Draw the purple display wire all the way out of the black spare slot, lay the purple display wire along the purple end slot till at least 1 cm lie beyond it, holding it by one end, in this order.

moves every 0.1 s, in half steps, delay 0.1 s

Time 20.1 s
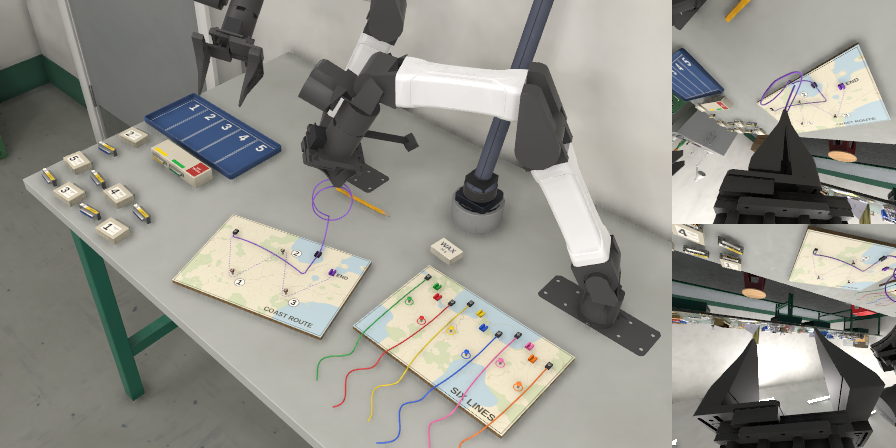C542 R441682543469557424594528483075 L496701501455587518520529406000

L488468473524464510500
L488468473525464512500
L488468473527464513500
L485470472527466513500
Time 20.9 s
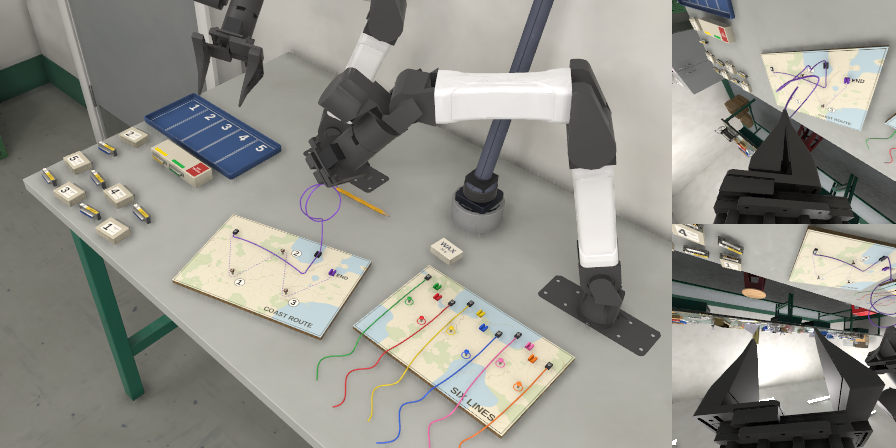C542 R441682543469557424594528483075 L491691491435574520548559435000

L488466470528472519500
L486464469530472518500
L485462467531472520500
L484460466531472520500
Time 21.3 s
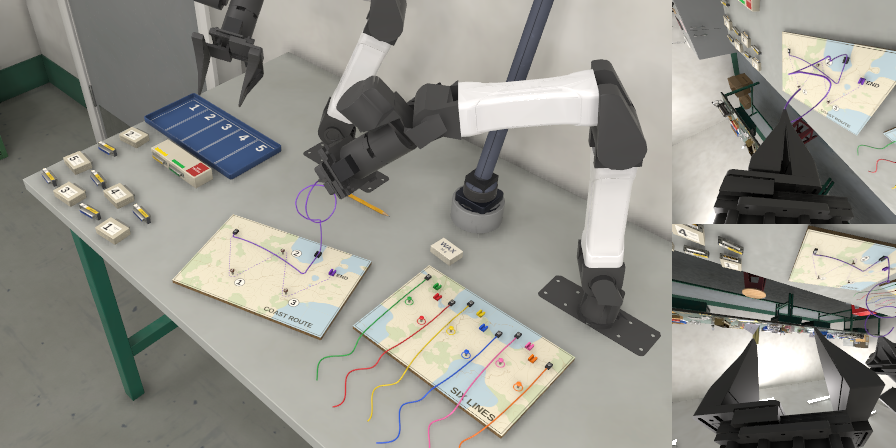C542 R441682543469557424594528483075 L489685485424562519551575457000

L483458464531474520500
L482456462531474520500
L482452458533474519500
L480448454533474519500
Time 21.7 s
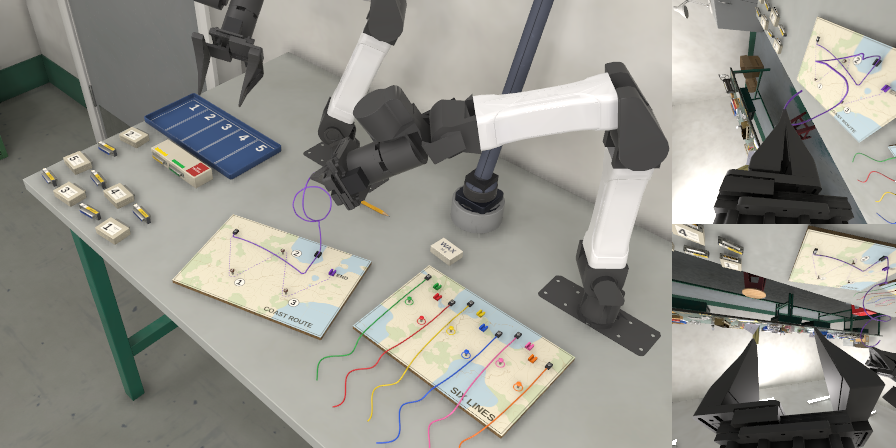C542 R441682543469557424594528483075 L485677477413548515546588485000

L480442450533474519500
L481438449533474519500
L480428445531476520500
L478420442530478522500
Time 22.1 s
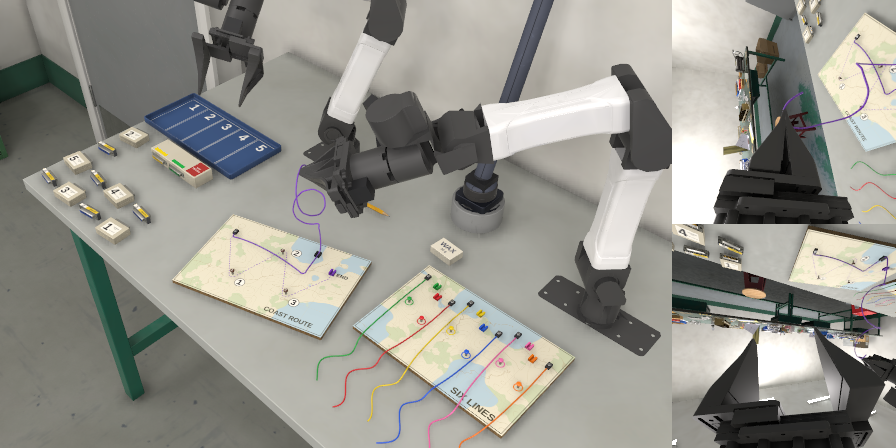C542 R441682543469557424594528483075 L481667467407535508536593511000

L477406444526480522500
L478398451521484523500
L481402460514488522500
L487412471509492518500
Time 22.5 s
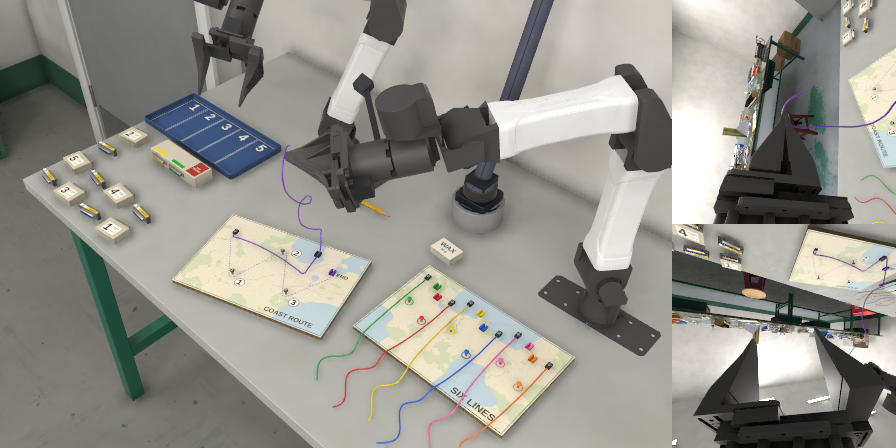C542 R441682543469557424594528483075 L478652459403523502523594526000

L493420479506494515500
L496428484503496514500
L498440488501496511500
L501454488502498508500
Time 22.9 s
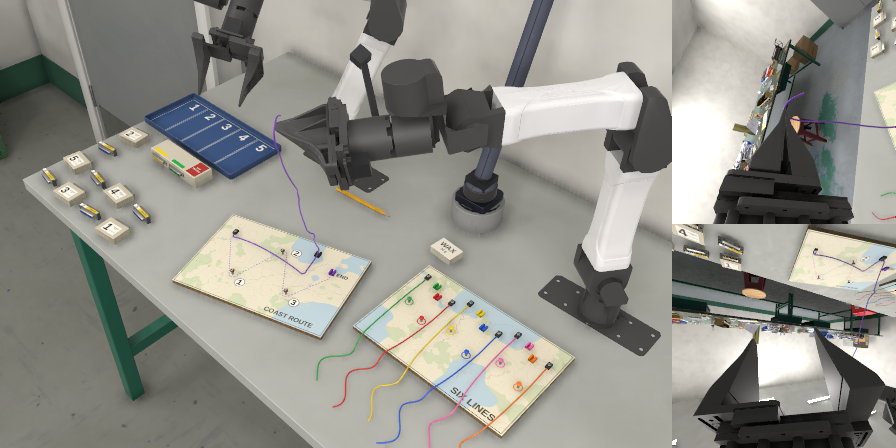C542 R441682543469557424594528483075 L476636455401513499512595529000

L501472493
L500490496
hold
hold
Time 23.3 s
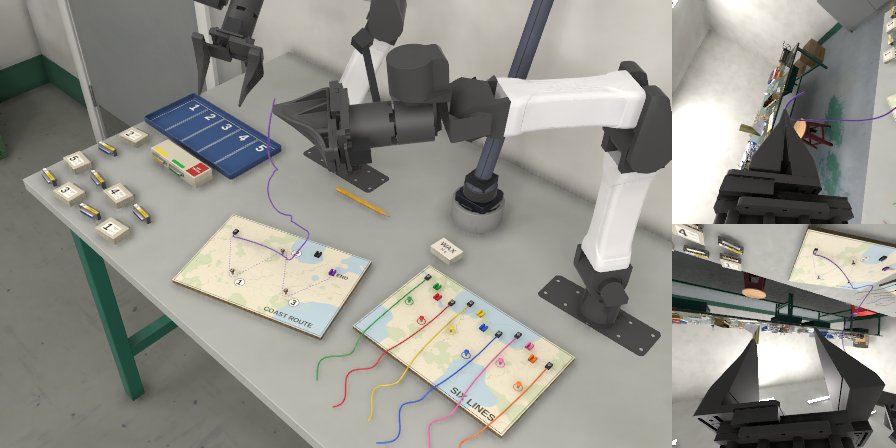C542 R441682543469557424594528483075 L477632454401511499510595530000

hold
hold
hold
hold
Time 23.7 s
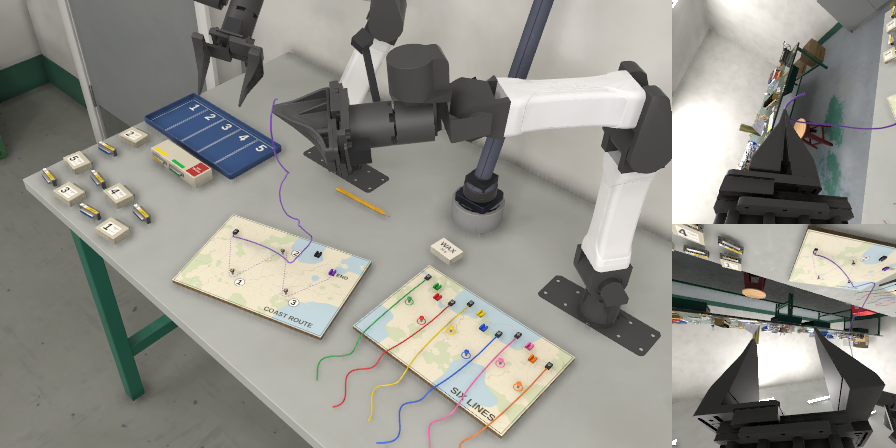C542 R441682543469557424594528483075 L477632454401511499510595530000

hold
hold
hold
hold
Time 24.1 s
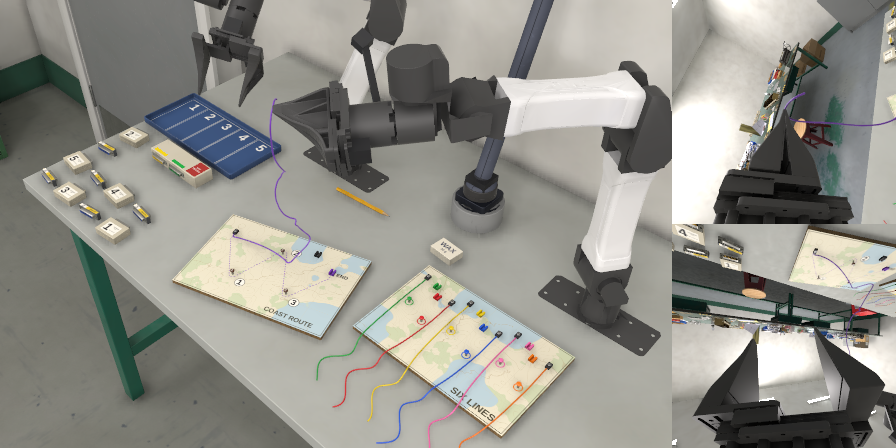C542 R441682543469557424594528483075 L477632454401511499510595530000

hold
hold
hold
hold
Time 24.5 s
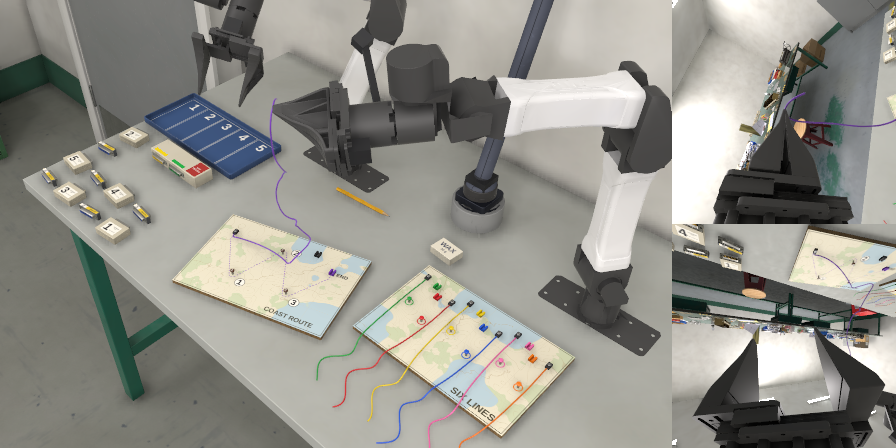C542 R441682543469557424594528483075 L477632454401511499510595530000

hold
hold
hold
hold
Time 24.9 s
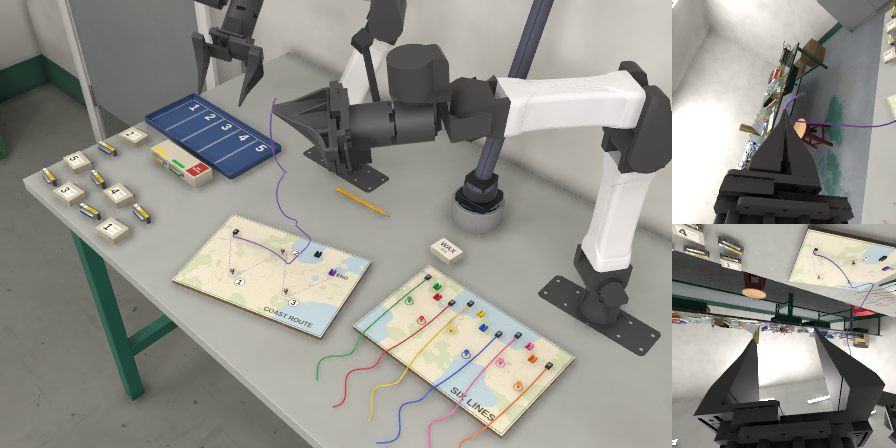C542 R441682543469557424594528483075 L477632454401511499510595530000

hold
hold
hold
hold
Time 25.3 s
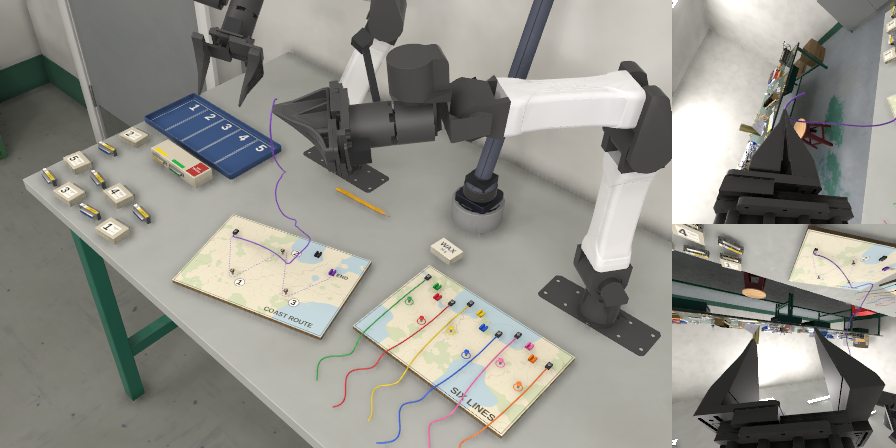C542 R441682543469557424594528483075 L477632454401511499510595530000

hold
L503502501
L522498511502502499500
L547494520504504498500
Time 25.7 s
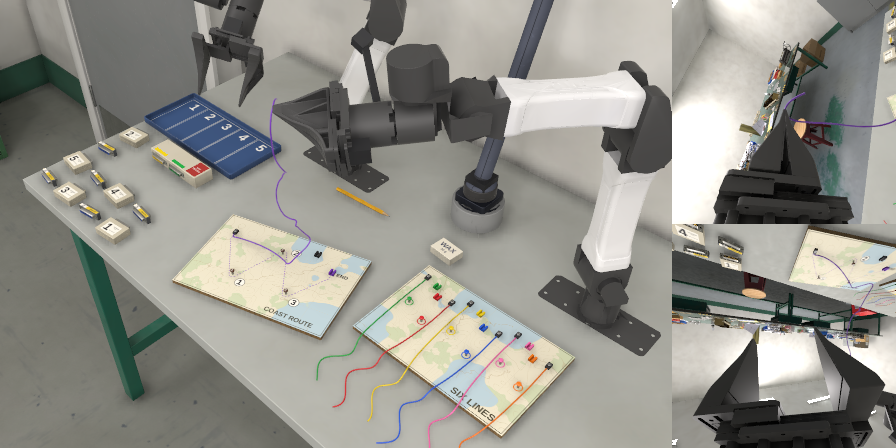C542 R441682543469557424594528483075 L479632455401511499510595530000

L578492531504506498500
L595498542505510497500
L604510549504512495500
L603522551505514493500
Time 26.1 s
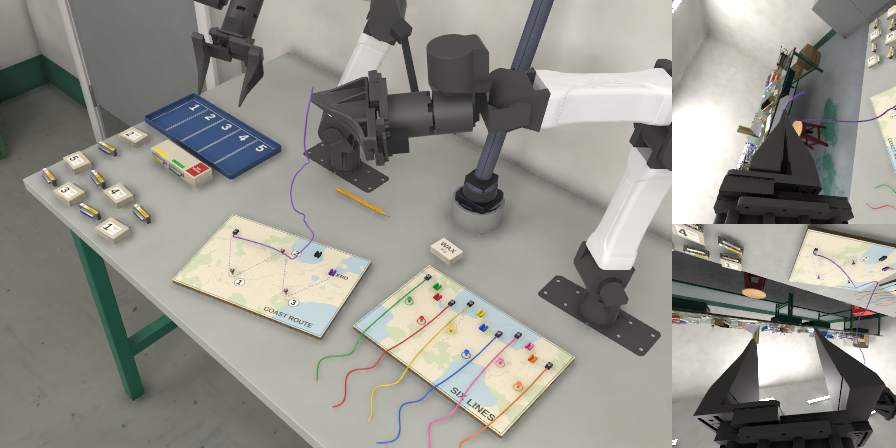C542 R441682543469557424594528483075 L494631461401511504512594531000

L597540554503516489500
L587556551501516486500
L574576549499516482500
L565590545498516480500
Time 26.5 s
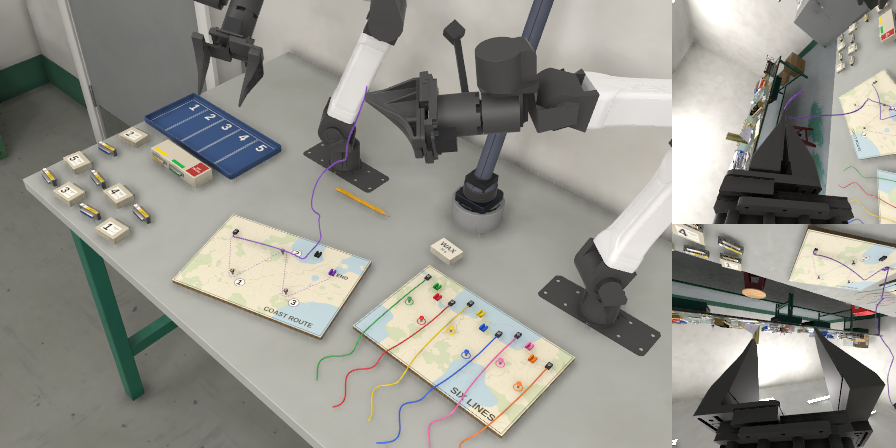C542 R441682543469557424594528483075 L512643472403520516524592530000

L555600539497514477500
L547608536496514475500
L535614531495512473500
L524616523495510473500
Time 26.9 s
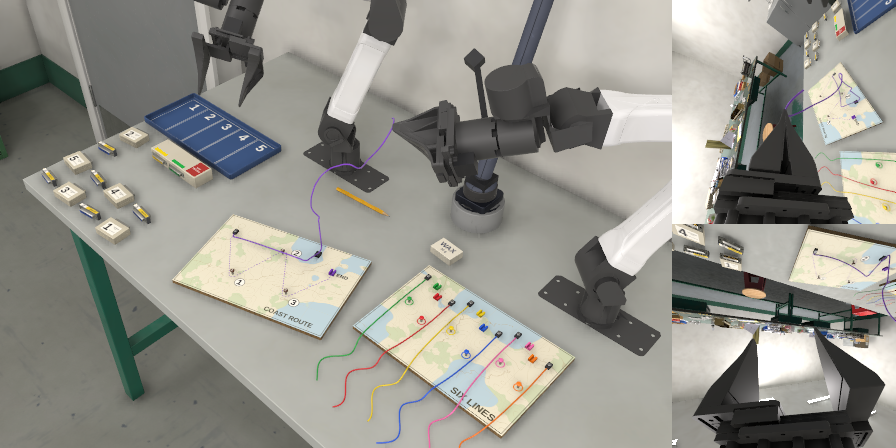C542 R441682543469557424594528483075 L519660477408534522539589526000

L513618511494506472500
L505620502493502470500
L498624492494498467500
L491624484493496465500
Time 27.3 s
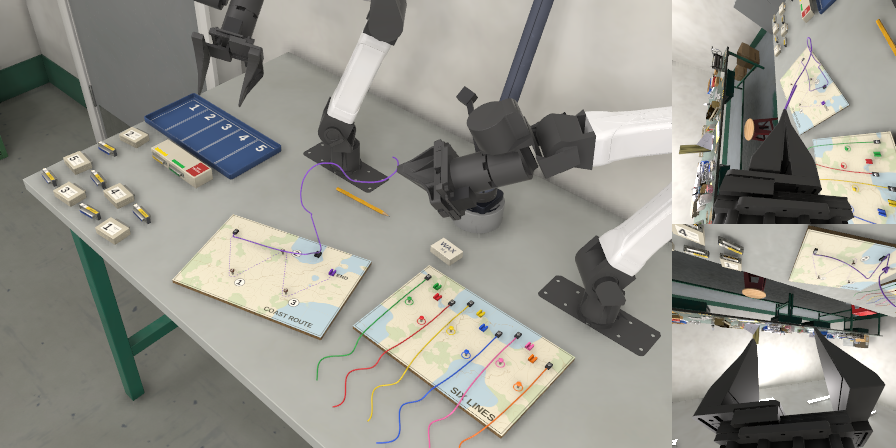C542 R441682543469557424594528483075 L520685478418553521557579521000

L482616480492492464500
L472608474489488463500
L459596470489484463500
L448584467487482464500
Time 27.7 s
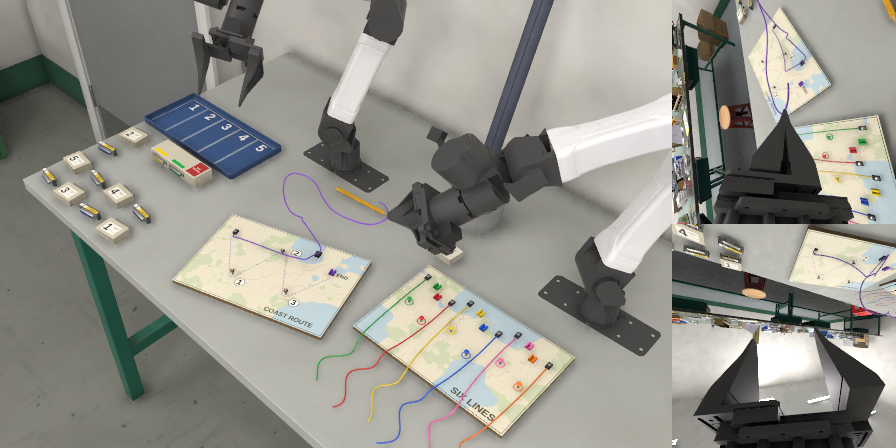C542 R441682543469557424594528483075 L514704473432572511572565522000

L437570468485478467500
L429566470483478468500
L423562471481476469500
L421562472480476472500
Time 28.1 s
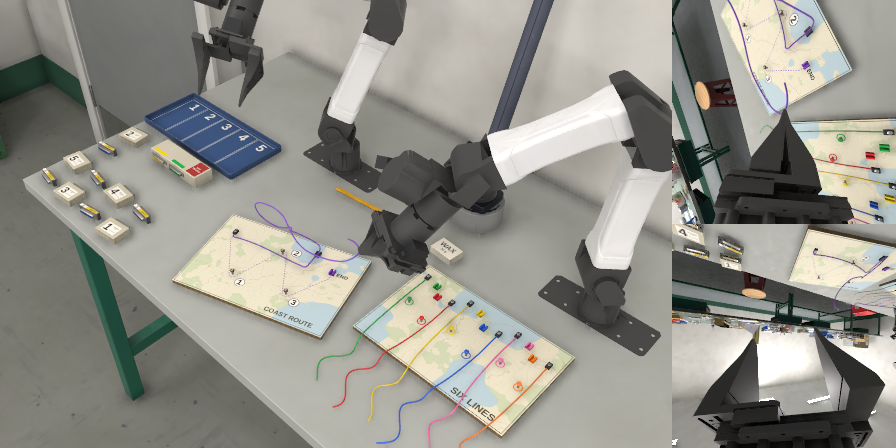C542 R441682543469557424594528483075 L500715467447584493581553526000

L432556475480480476500
L444550480483484482500
L462538484486488487500
L474528489491492491500
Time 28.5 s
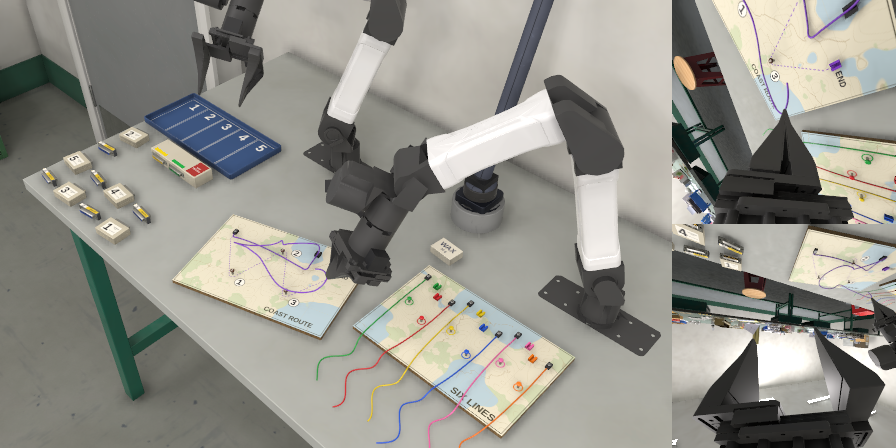C542 R441682543469557424594528483075 L490723464456588481583548529000

L486516494494496494500
L495508498
L500504500499498498500
hold
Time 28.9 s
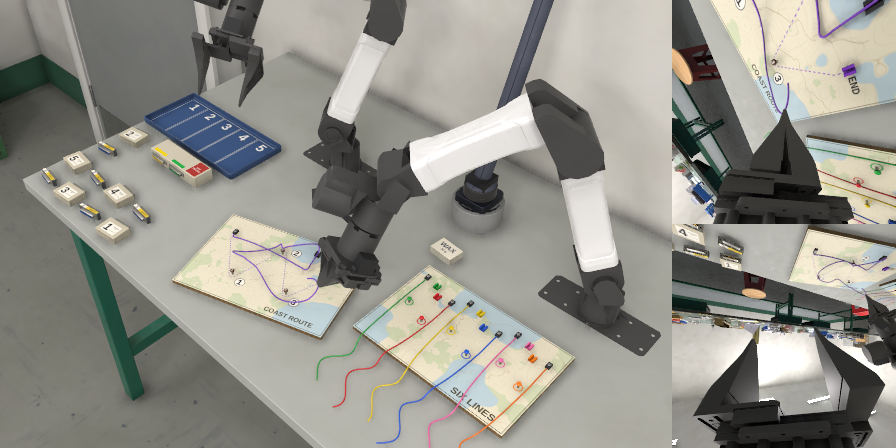C542 R441682543469557424594528483075 L489725464458588478584547529000

L502502499
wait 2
R509506486505492502460 L501492502500508500500
R516514475511484503460 L501480506500518500500
R527520465519478506460 L502466512500532500500
R533524460524474510460 L500458513499540503500
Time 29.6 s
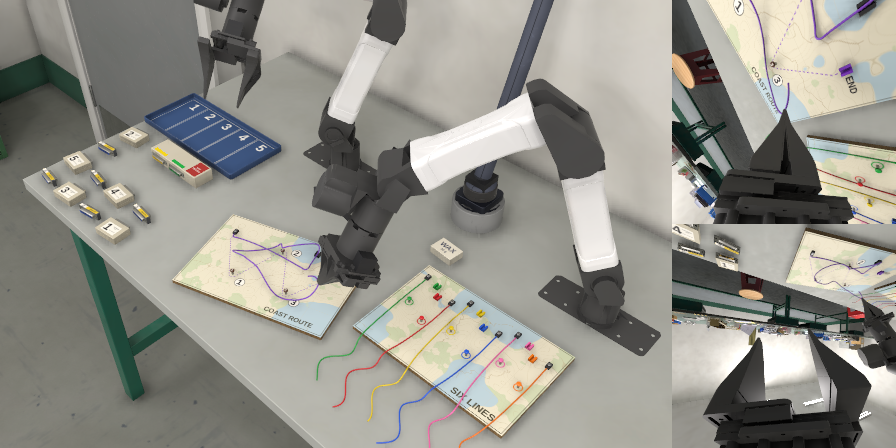C542 R443684540474560424595529490038 L489723464457588481585547523000

R539526459527470513469 L501458515499544503500
R538526461528470514500 L503462514499544503500
R537524464526470518500 L505466513497544504500
R537522464524470519500 L507470512498544505500
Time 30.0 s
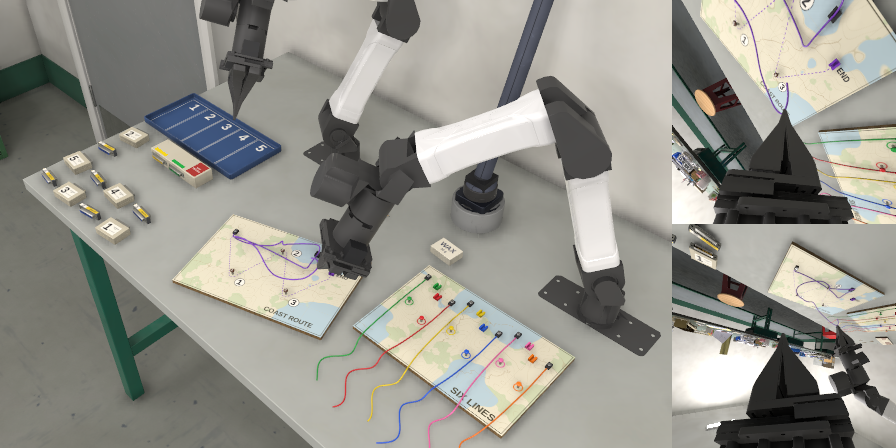C542 R452689531483571432591538517000 L489715467451587495587549495000

R536520465522472520500 L507478512497544504500
R533516464521472523500 L506484511499544503500
R533514464519470526500 L504492512498546501500
R533514464515470528500 L503500514498546501500
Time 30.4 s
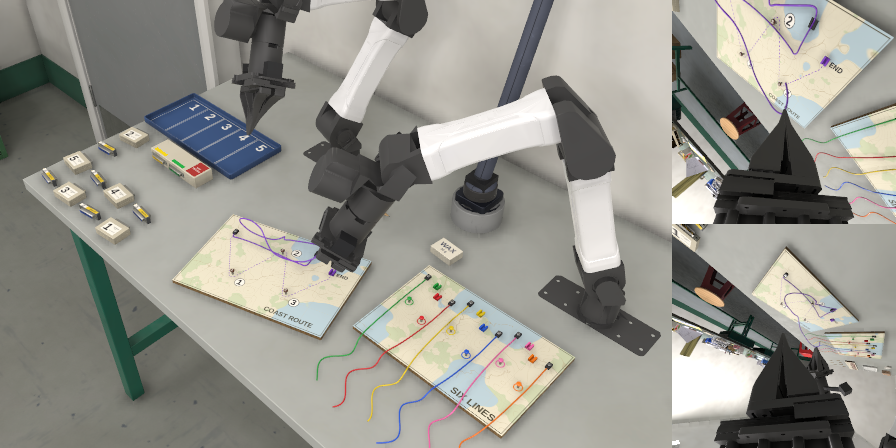C542 R458692524485578439580546539000 L489711469449586508581551470000

R535514463512472527500 L502506512498544501500
R535514459509472529500 L499510512498544501500
R537514455505472531500 L499516510499544498500
R540516449503470530500 L496520509499546498500
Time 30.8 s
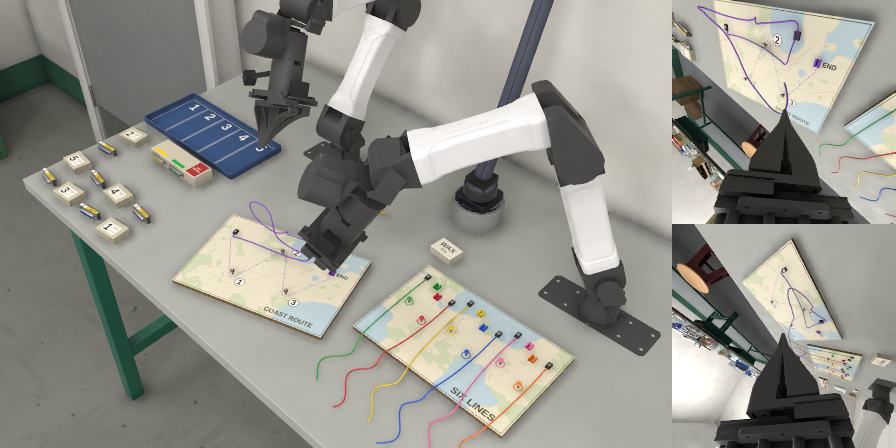C542 R465695517482579441561556556000 L489713472453585522568551448000

R546518441498470530500 L493524508499544498500
R552524431496470530500 L490526507497544499500
R557532428494474526500 L488528504497544499500
R560544427494476519500 L488532499500546500500
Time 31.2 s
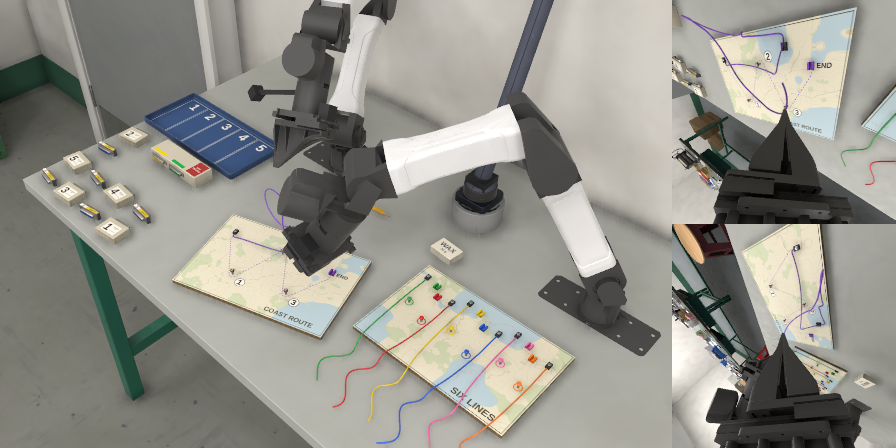C542 R473698506479575437540565564000 L487717473460586531554550432000

R562558430496482514500 L487536498500546500500
R558570435499486507500 L489540497500544500500
R548580445504492503500 L492536498500538500500
R538588452506496499500 L494532497500530500500
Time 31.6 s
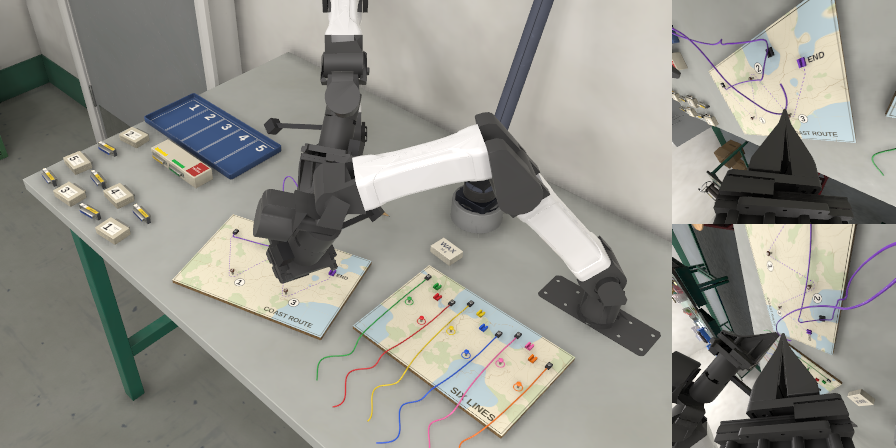C542 R484710493481572434527569567000 L485723472470586541532550419000

R525584466506500499500 L496524497503522501500
R516572480505502497500 L499516498503516501500
R508554489505502497500 L500510500
R503538494
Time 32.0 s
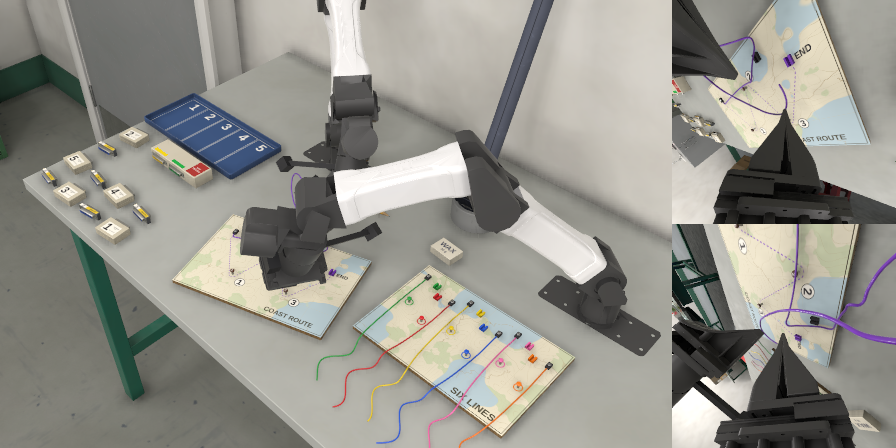C542 R489725488483575437528565570000 L484727472475586545520550416000

R503522496
hold
hold
hold
